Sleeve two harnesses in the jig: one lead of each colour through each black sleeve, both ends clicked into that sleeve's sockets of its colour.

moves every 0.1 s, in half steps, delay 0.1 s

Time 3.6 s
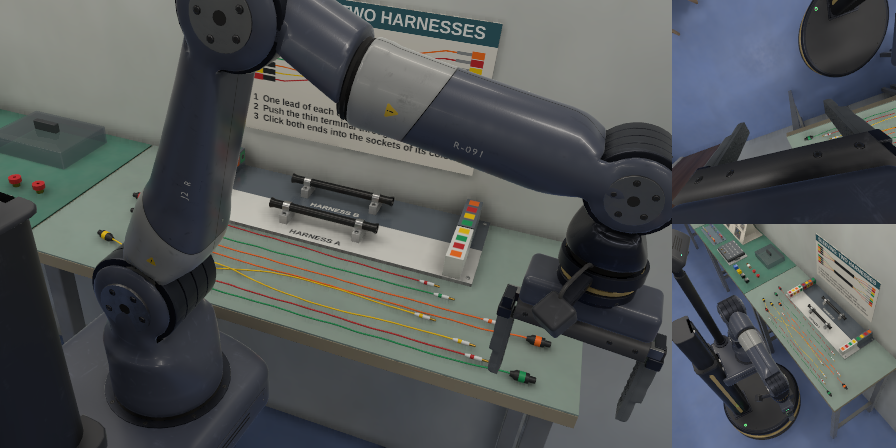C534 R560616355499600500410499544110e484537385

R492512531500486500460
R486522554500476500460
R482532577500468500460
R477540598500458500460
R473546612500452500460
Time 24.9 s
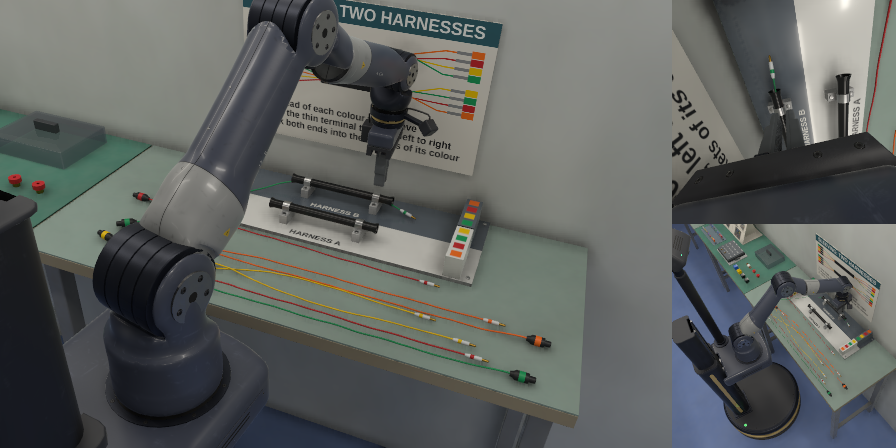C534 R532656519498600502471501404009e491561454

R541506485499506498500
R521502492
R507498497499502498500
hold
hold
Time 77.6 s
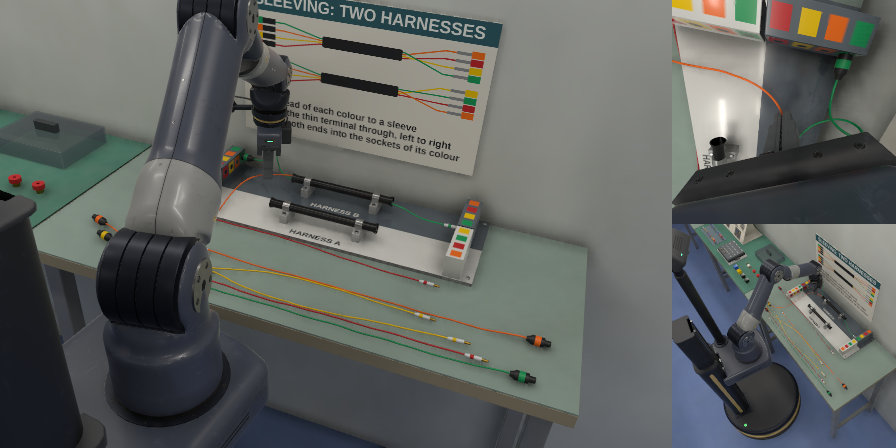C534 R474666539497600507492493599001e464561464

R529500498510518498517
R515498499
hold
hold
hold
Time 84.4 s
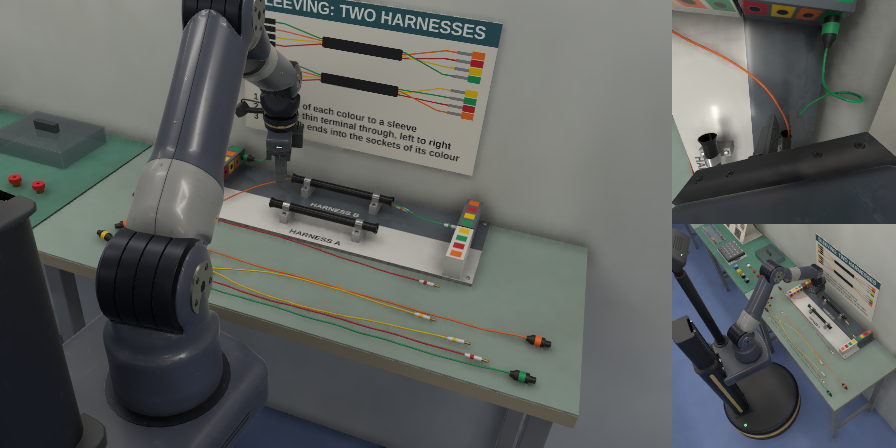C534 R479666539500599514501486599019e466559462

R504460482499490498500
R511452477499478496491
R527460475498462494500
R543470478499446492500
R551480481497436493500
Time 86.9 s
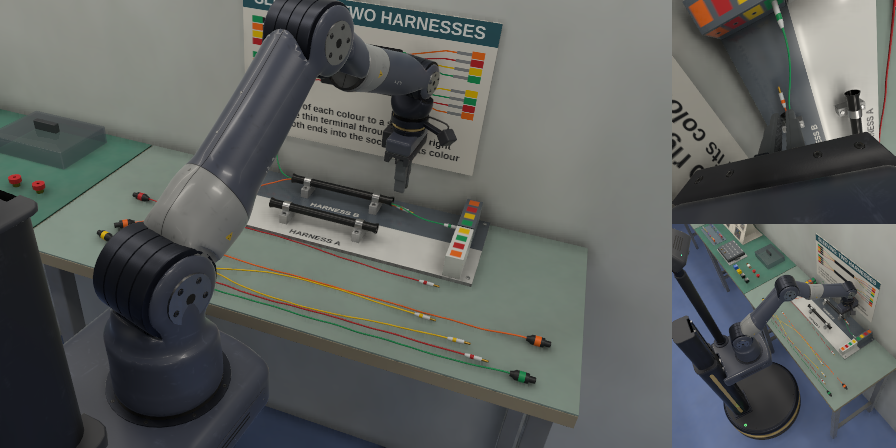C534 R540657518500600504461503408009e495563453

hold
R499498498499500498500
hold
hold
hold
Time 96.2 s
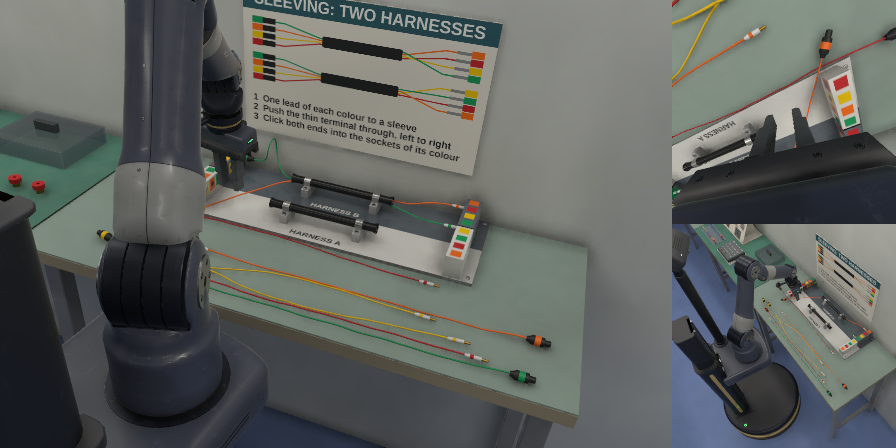C534 R454655508504600507417499555025e454541439

R404512495493544509500
R419512496494536507500
R444510498496526506500
R467506497497516503500
R487502499
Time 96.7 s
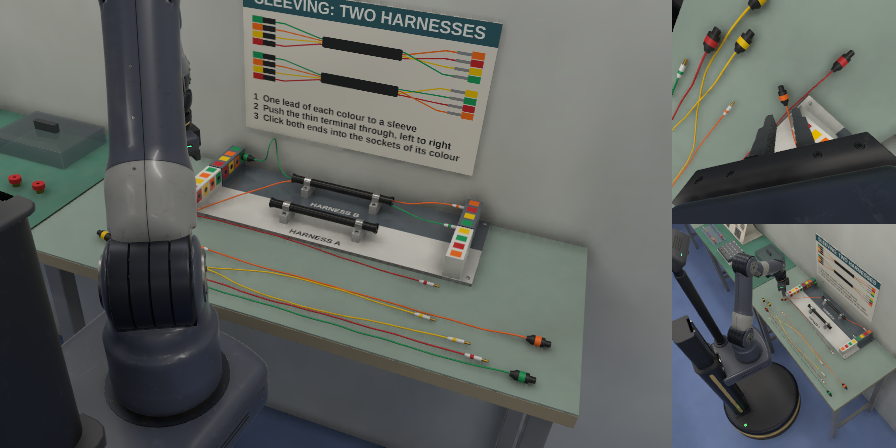C534 R433658507501600500440500580025e444544444

R497500499499502503500
hold
R501498497500500500500
hold
hold
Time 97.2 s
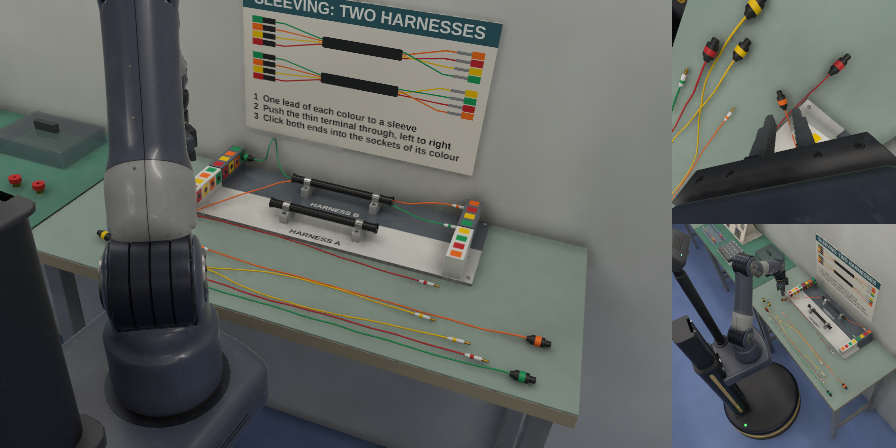C534 R431658507500600500442501581025e444544444

hold
hold
R502500499
hold
hold
R500498500
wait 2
R503510497
R502522495501500502500
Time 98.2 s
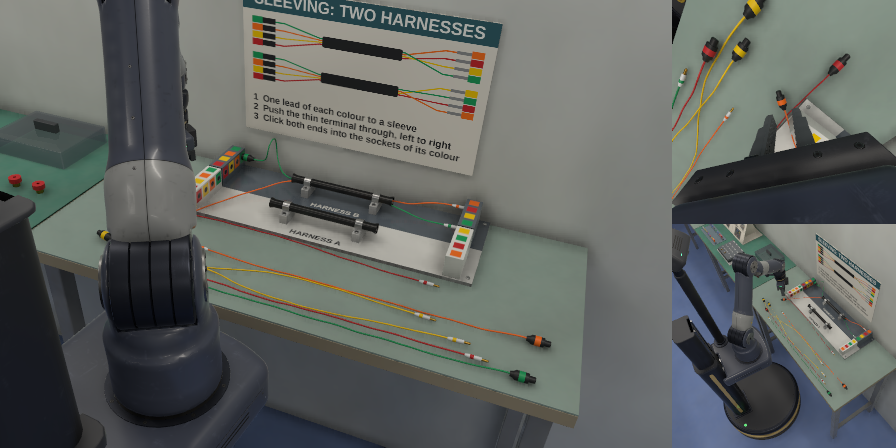C534 R431659508500600500442501581025e444544445

R502540495
R503550497
R501550497
R501540497
R501528497
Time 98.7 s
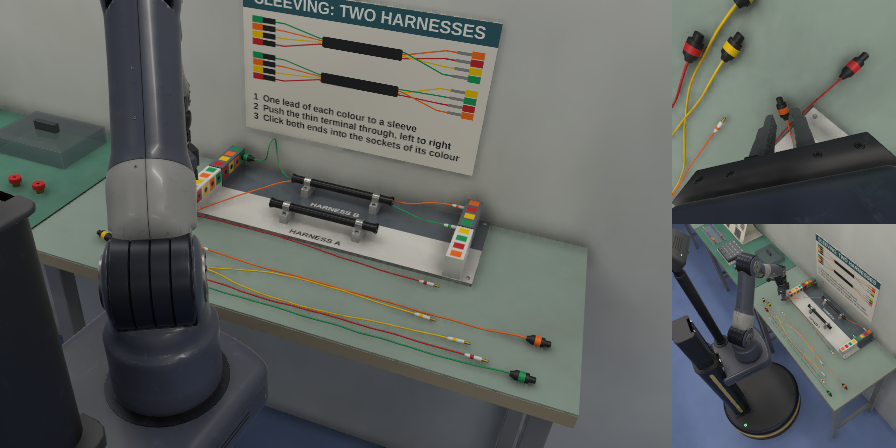C534 R432669507499600500442500581025e443548450

R501514497
R501504497
hold
hold
R502498499500500500475
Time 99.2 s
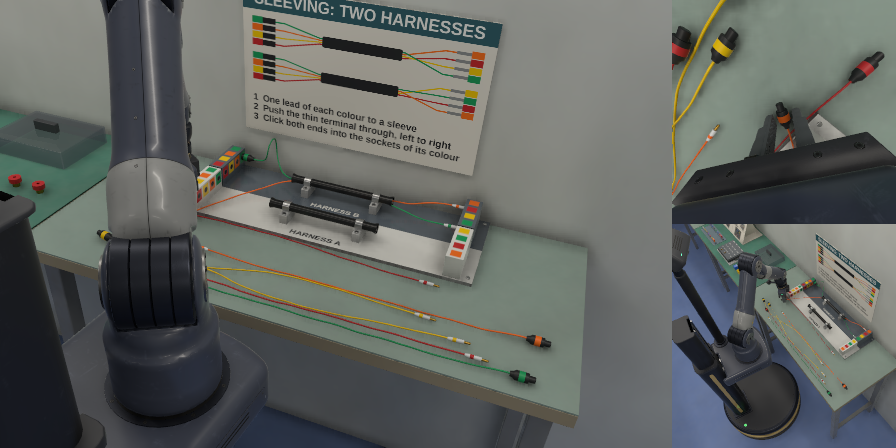C534 R432674507499600500442500581025e442550453

hold
hold
hold
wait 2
R499488498
R499476498
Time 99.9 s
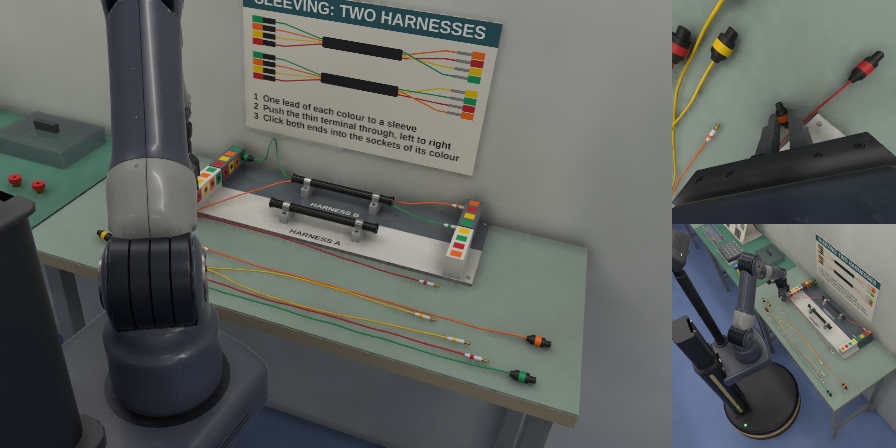C534 R432674507500600500442500581014e442550453

R502458499
R504442500500502500500
R514434510504510499500
R527440522509518497500
R545454541518532496500
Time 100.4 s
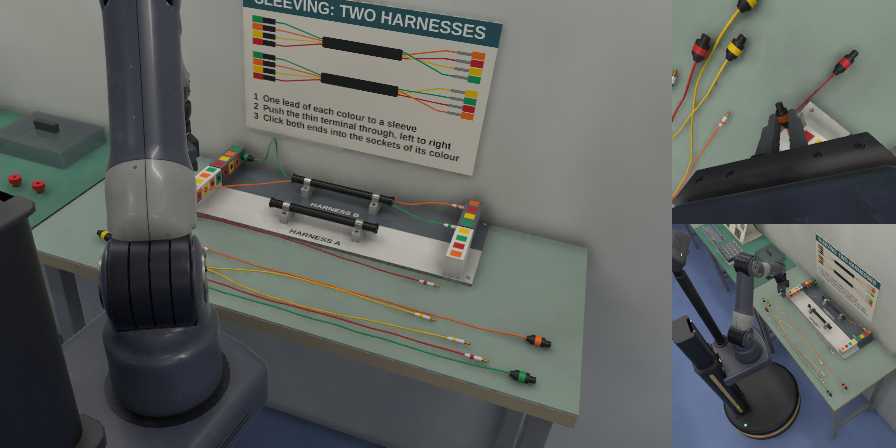C534 R433662508500600501444499583014e444545446

R559472555524542495500
R568488569529552498500
R571498576532556501500
R568506579536556504500
R562512581536554506500
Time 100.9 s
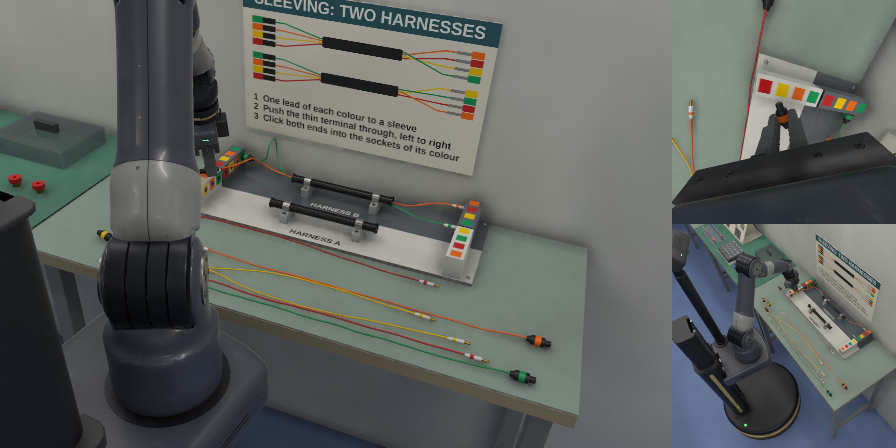C534 R448655524507597522482480596014e449545446

R553518580534550506500
R542524574531544508500
R532528563524532508500
R519530551517520506500
R509528535510510503500
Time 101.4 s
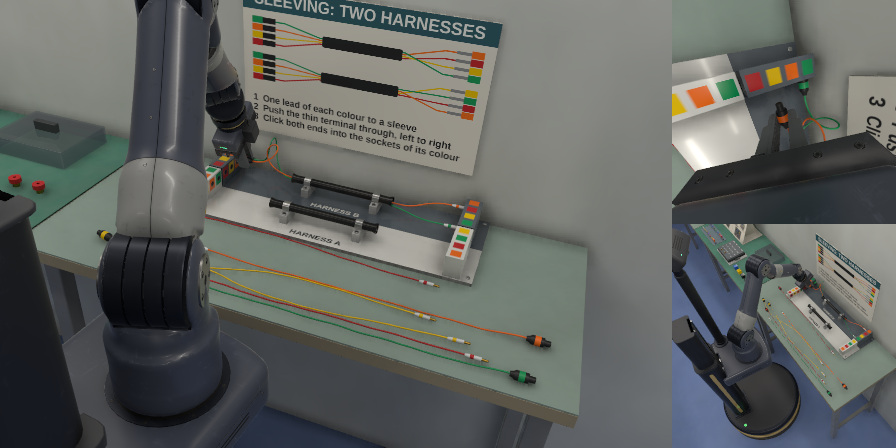C534 R461661545515589543525454585014e453552456

R501524521505504502500
R500516511503502501500
R500508504
hold
R499500498
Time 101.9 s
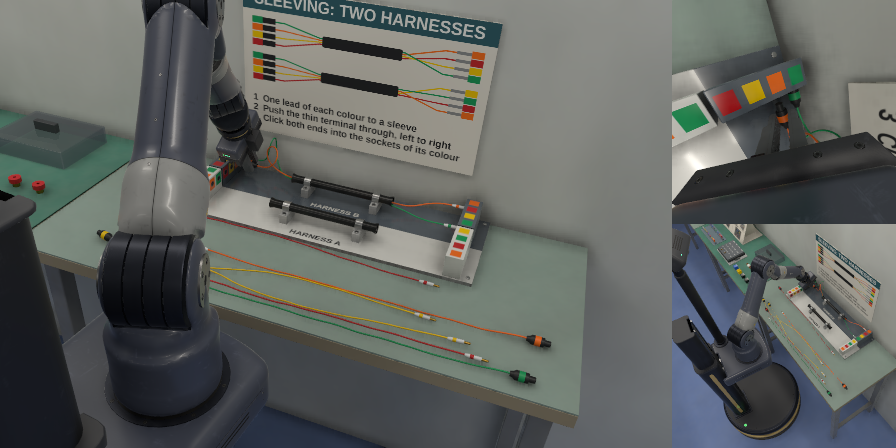C534 R462667551516587547530451582014e453557462

hold
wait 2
R497496499
R494496500
R492498501499500498500
R492498501
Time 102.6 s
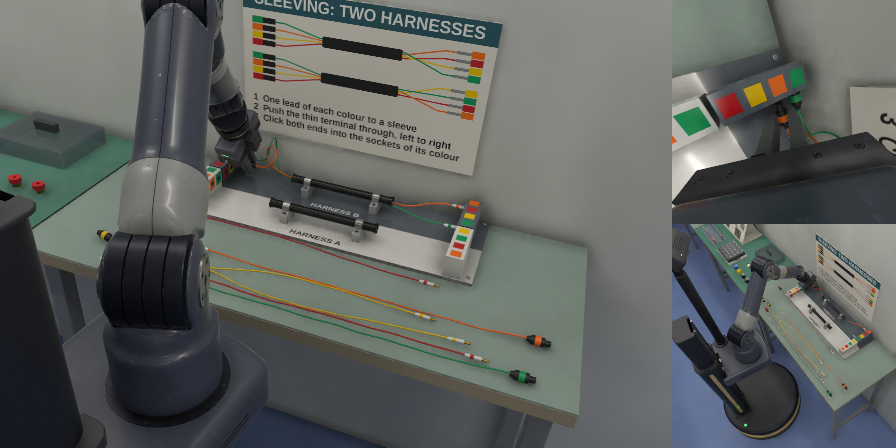C534 R461667551516587547530451582014e452558462

R490498502
R490498502
R491498503
R488498502
R486498503
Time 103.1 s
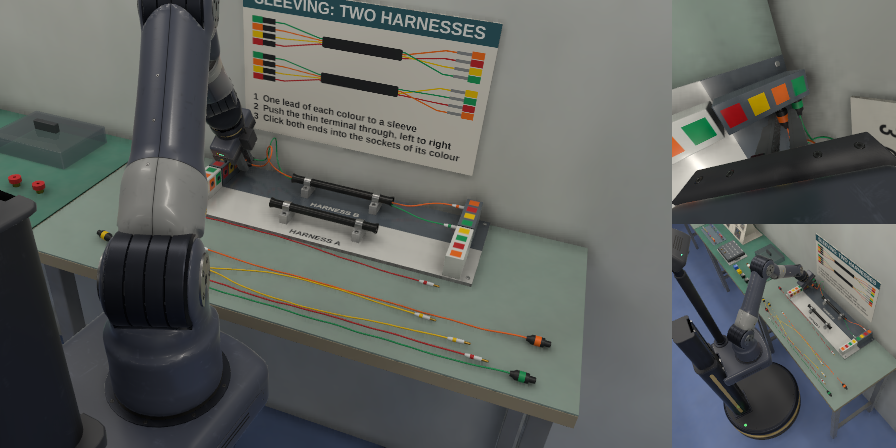C534 R459667552517587546530451582014e451558462

R484498504
R482498504
R479498506
R479498506
R479498506
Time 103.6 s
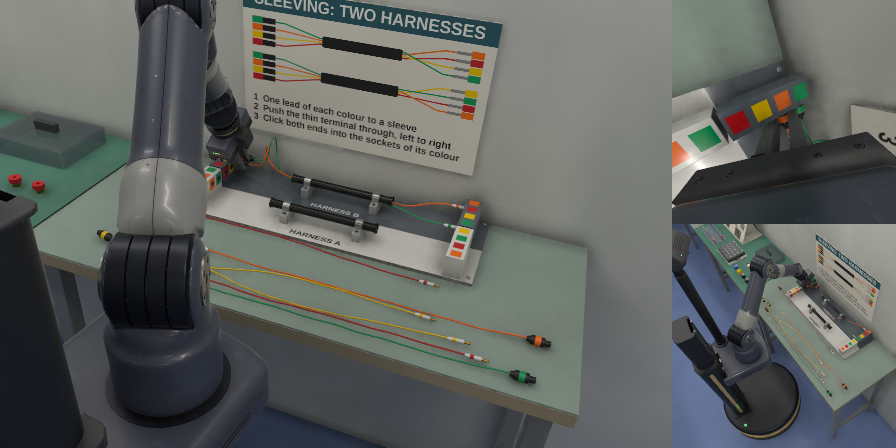C534 R457667553518587545530451582014e450559463

R475498507
R499498498503498501500
R499498498
hold
hold
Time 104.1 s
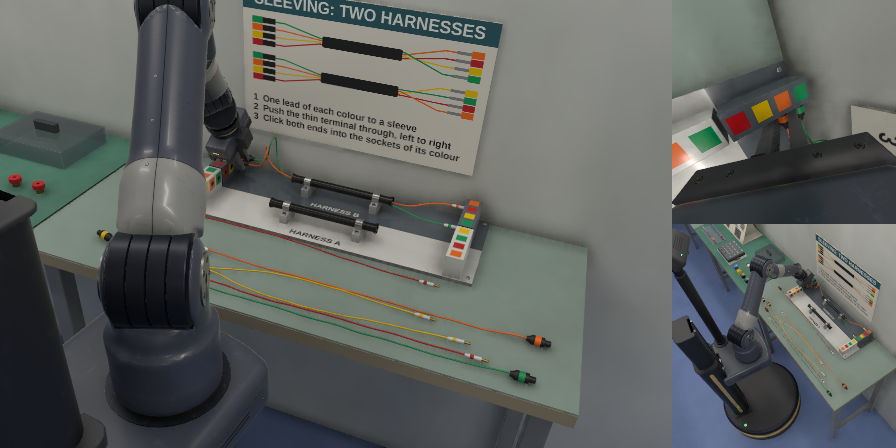C534 R457667553519587546530451582014e450559463

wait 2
R497498499
R499498498500500500510
R499498498500500500504
R500498496
R501490491
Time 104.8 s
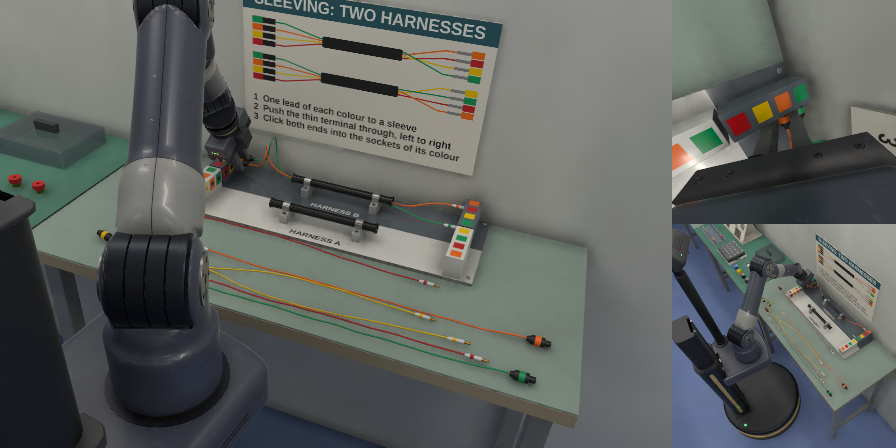C534 R457667553519587546530451582018e450559463

R500478487
R501464474499496498500
R505456462496490495496
R518454444492478490500
R532458432488464485500
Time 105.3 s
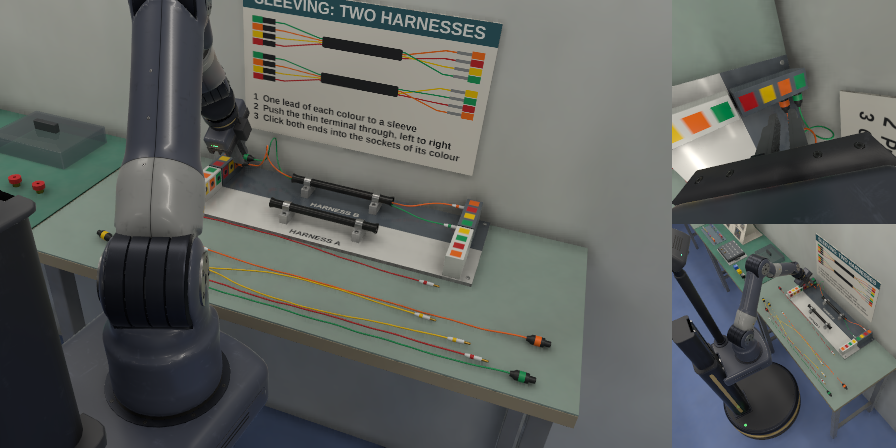C534 R458659546518587545523452584014e450553457

R548470422482452479500
R559484416478442476500
R562494413478436476500
R563500412478436476500
R565506412478434476500
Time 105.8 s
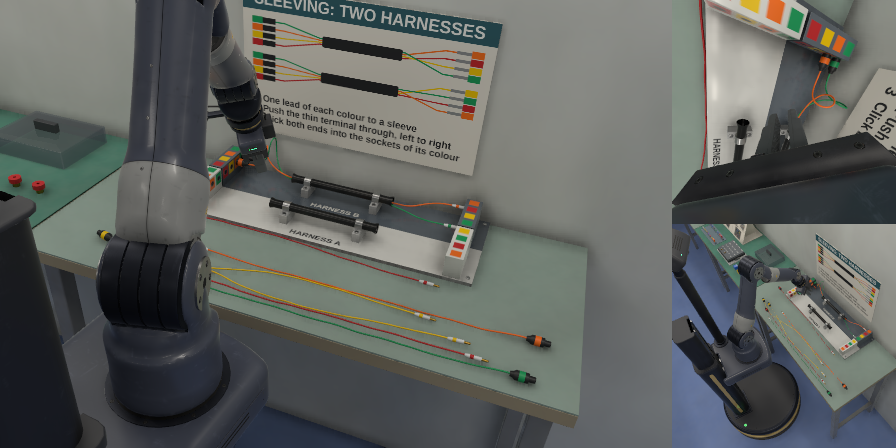C534 R472654524515591538469468589014e457542442

R564508414479432478500
R564508414478432481500
R566508409478430481500
R563508412480432482500
R565508412480430482500
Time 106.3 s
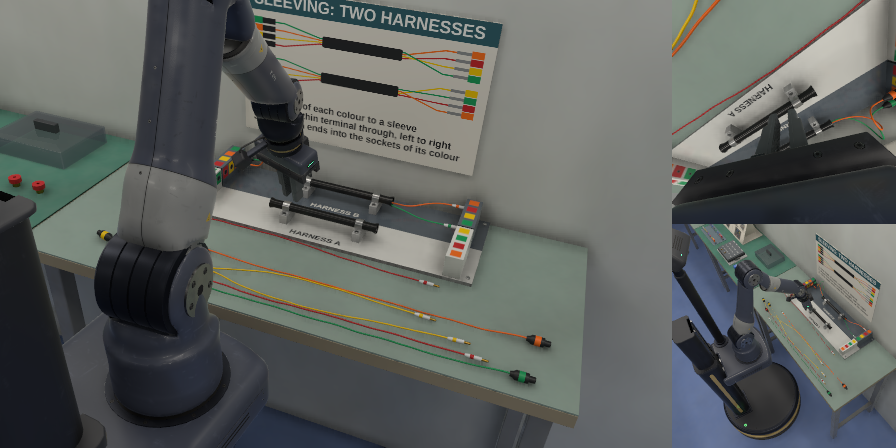C534 R489656500510595528416493554014e464538431

R564506414482430485500
R565508412480428486500
R565508412482428487500
R563506412483428489500
R565506412484428491500
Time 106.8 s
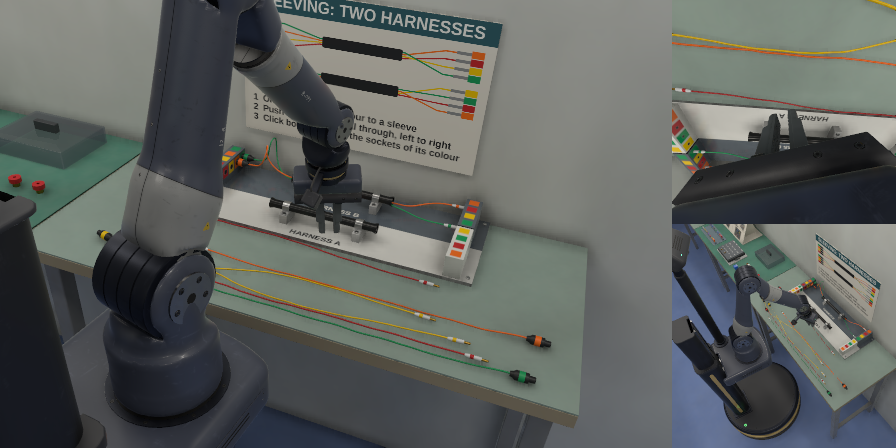C534 R507658477506598519401508491014e470536422

R565508412482428492500
R564510414483428494500
R564510414485426495500
R564512414486428497500
R559514418486432497500
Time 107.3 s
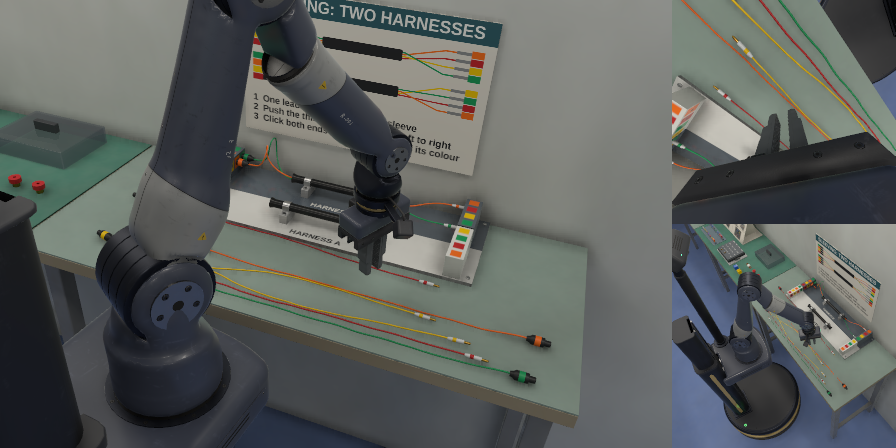C534 R524660453501600508430507429014e478536417

R554516427487438499500
R545514438489448500500
R535510455494462500500
R522506473496476500500
R510504488497488499500
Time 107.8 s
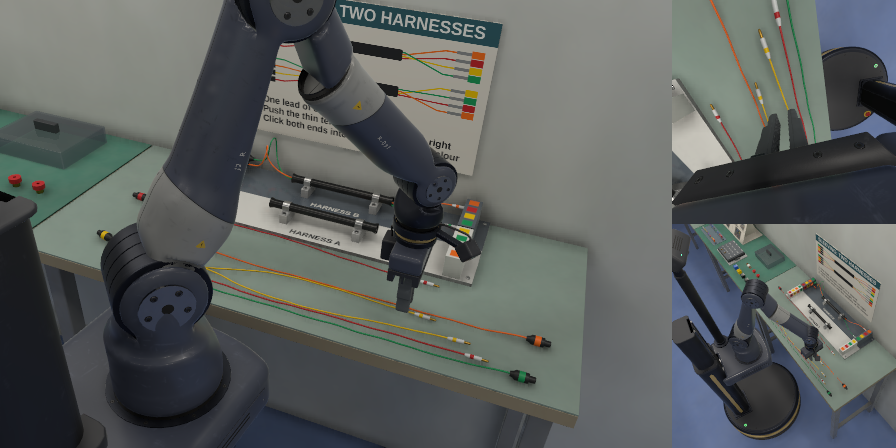C534 R536663437499600501470500405014e488539414

hold
hold
hold
R502514499
R506530500
R506544500498500501500
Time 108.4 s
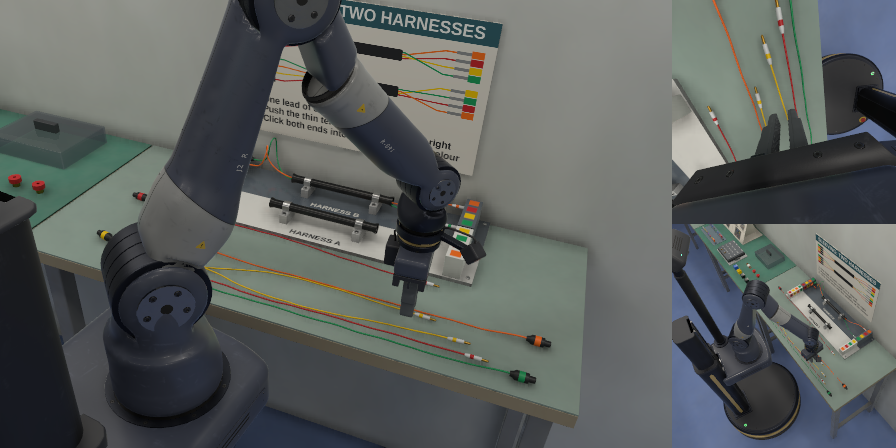C534 R537665436499600500473500404014e490540414

R504548499
R502536499
R500518500
R500506500
R499502498499498498486
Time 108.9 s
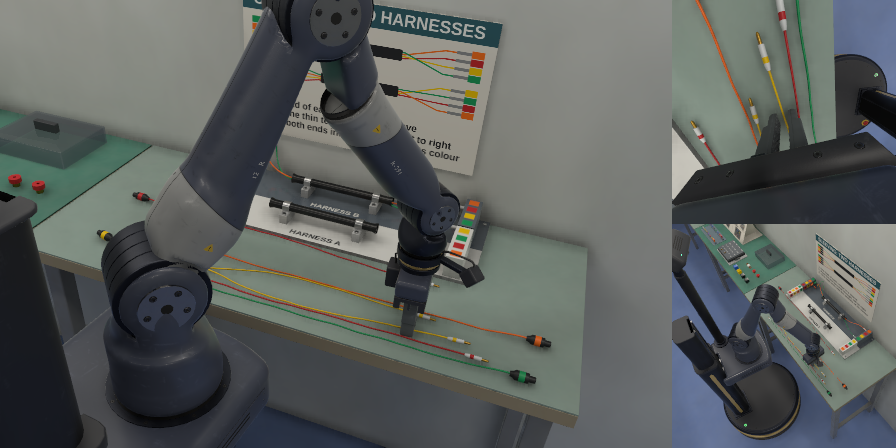C534 R538675436499600499473499404014e497545417

hold
R499504498500500500500
hold
hold
hold
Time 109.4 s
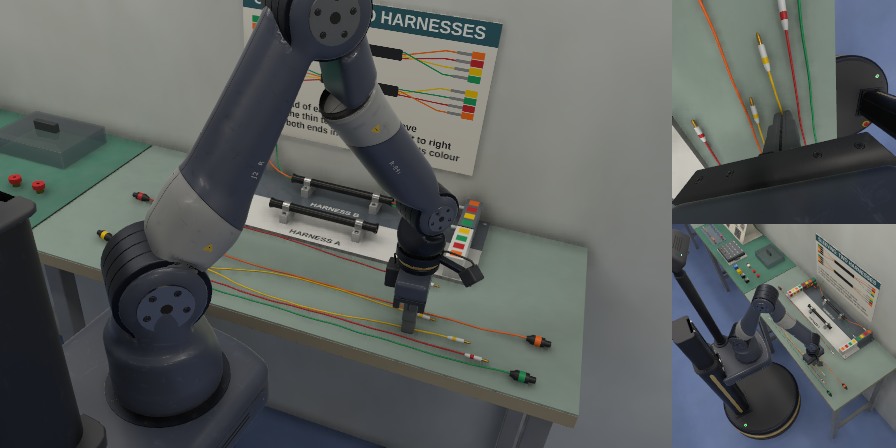C534 R538675436500600499474499404001e497544417

R496492500499498496500
R491480503500496494500
R474466512498492490500
R459458522498488488500
R442452534498482488500
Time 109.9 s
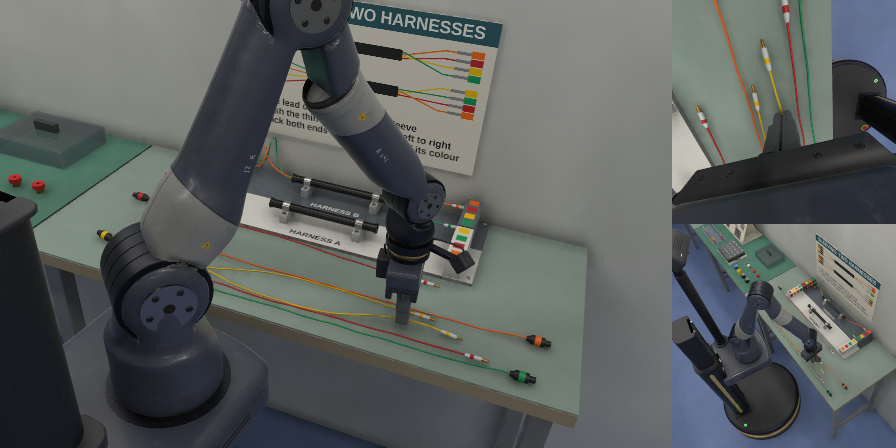C534 R534670438505600499478500402001e492541417

R430452547498478488500
R422460565500472489500
R420468583502466493500
R432478598502464495500
R439484610502460495500
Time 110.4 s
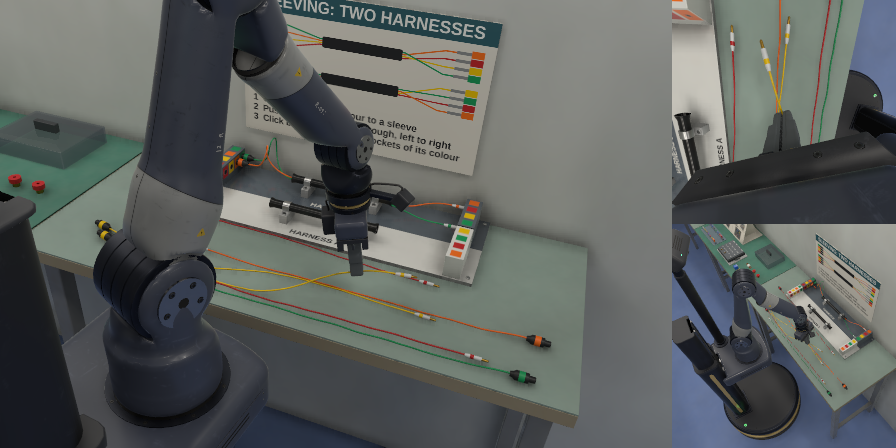C534 R515659455515599501503500400001e472534416

R446486618502460495500
R449490621502462493500
R447492620504468492500
R444494619504474492500
R441496616505482490500
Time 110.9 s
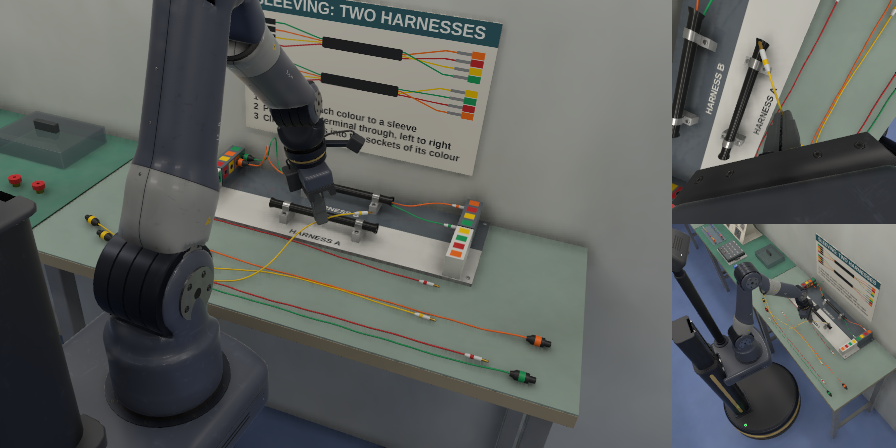C534 R500656487521597508536500407001e466536427

R437498617505490490500
R430500611504502494500
R424504605504512500500
R418506595501520508500
R415508587499524515500
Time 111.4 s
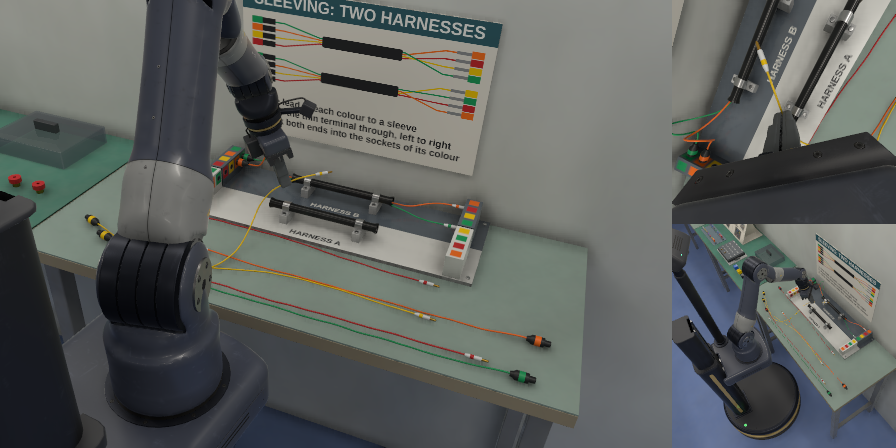C534 R481656517527596510536500407001e459544445

R418512573497526520500
R422514561494528524500
R438514545494522524500
R454514530497516520500
R472512517499510513500
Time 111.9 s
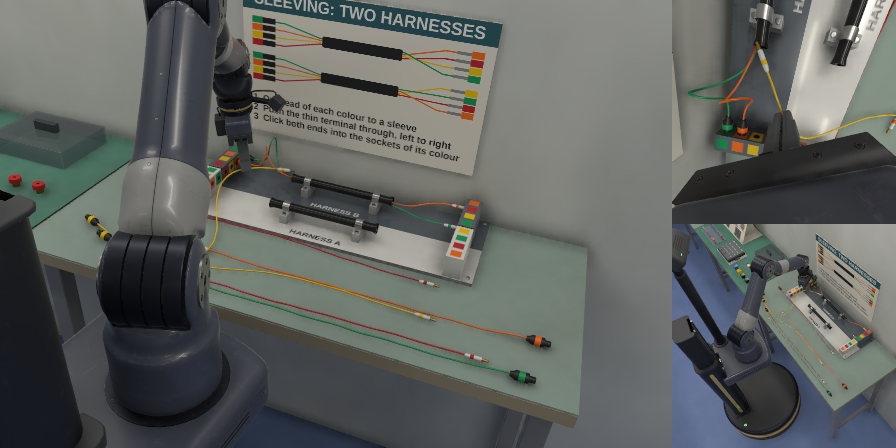C534 R461660534510599501514499401001e454556461

R486508507499504509500
R496504501
hold
R501498497
hold
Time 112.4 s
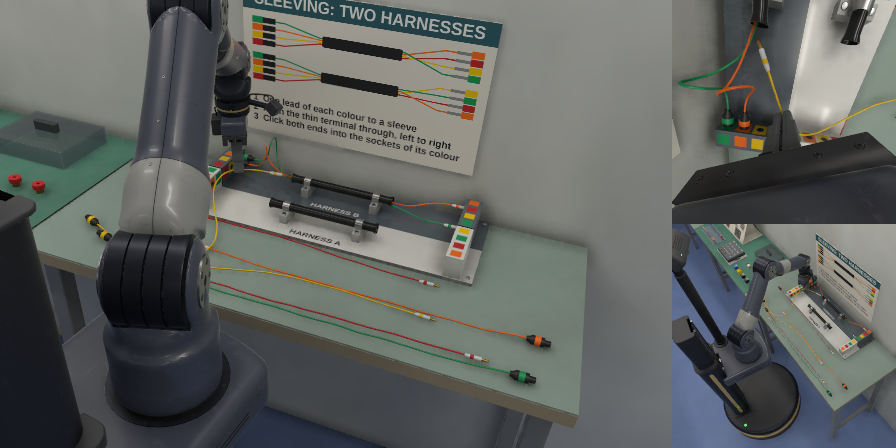C534 R458662536505600500511499401001e454559464

hold
hold
R503498497
hold
hold
R501498497
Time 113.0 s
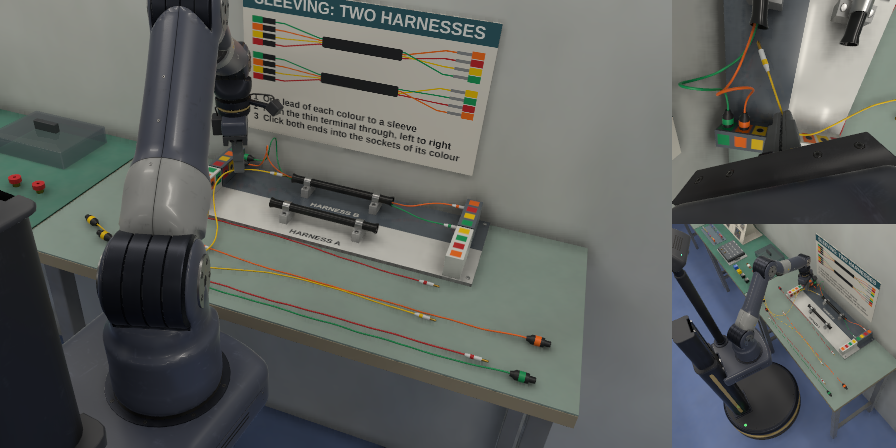C534 R458662536505600500511499401001e454559463

hold
hold
R506498498500506500500
R513500500501512497500
R522504501501510497500
R530506500500506500500
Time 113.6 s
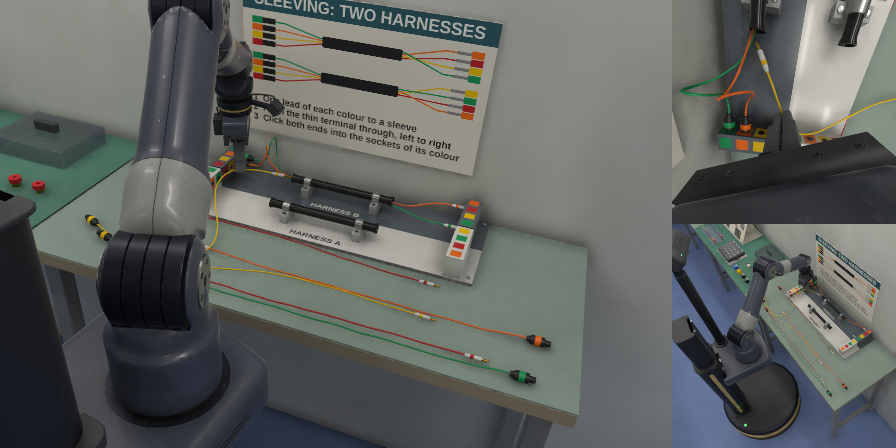C534 R459662536506600500507499400001e454559463

R539506501500498504500
R541508502499492509500
R544508505500494513500
R550508507501498515500
R553506506507508508500
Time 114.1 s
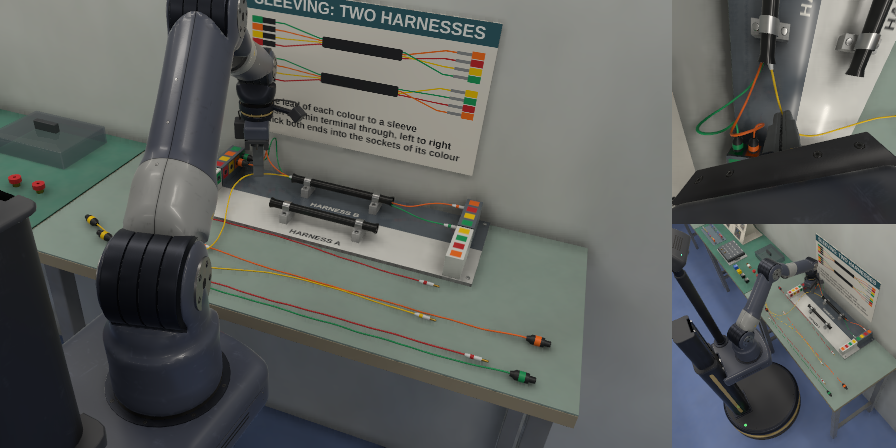C534 R469664537500600499508499400001e461562465

R555504503511518502500
R545500500513522500500
R533500498512520498517
R516498498
R506498498502504499500
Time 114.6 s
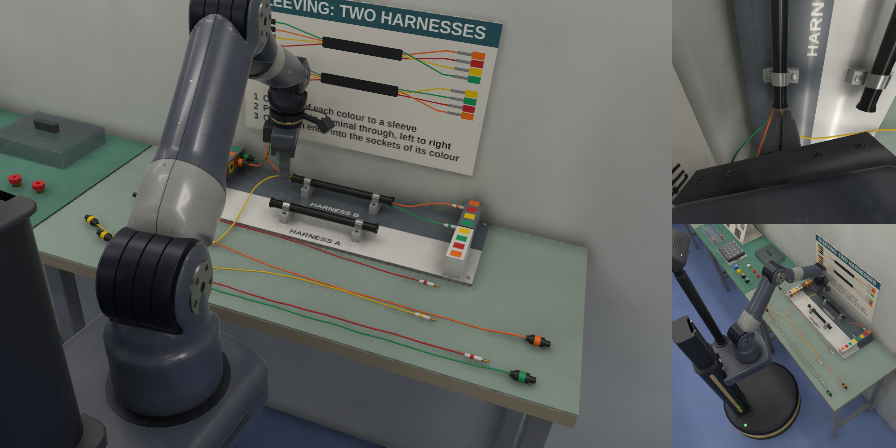C534 R481666539497600509494508401005e468562464

hold
R501496497
R498486494
R492474490
R473464478500496500500
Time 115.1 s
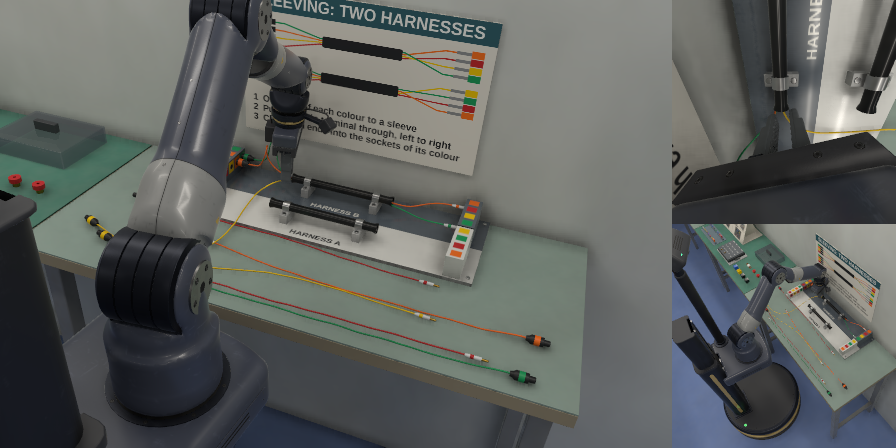C534 R482665539498600509492509401018e468561463

R451458467497490499500
R427464465492474496500
R415474472488460496500
R425482481489460498500
R446486488491468499500
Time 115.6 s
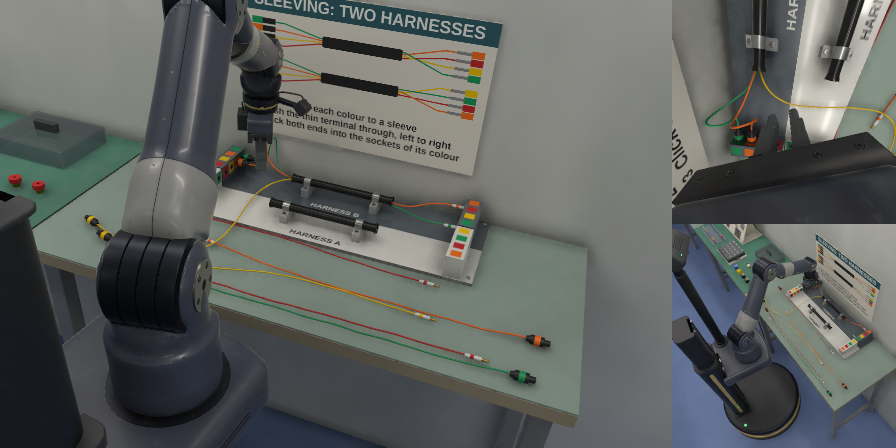C534 R467656532499600504511504401018e460553457

R474494493
R492498496497494499500
hold
hold
R502500495501492502500
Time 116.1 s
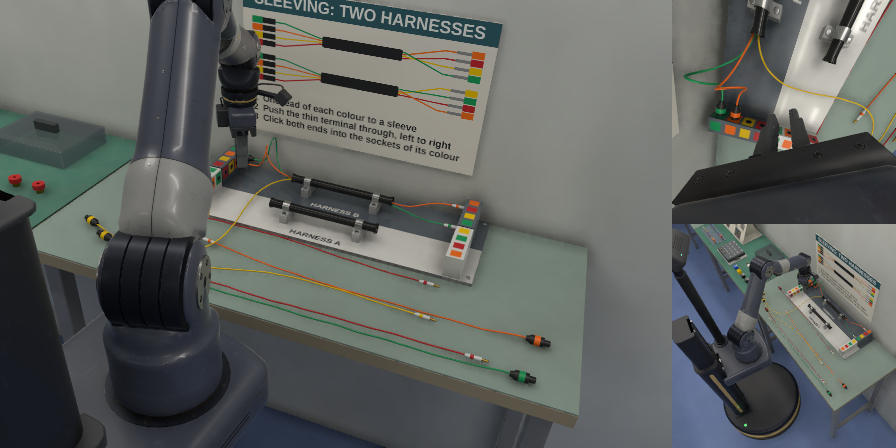C534 R460655530500600499526499403018e456553457

R504504492501480502500
R508510486500464500500
R509516479502448499500
R511516477502438499500
R511518477500434500500
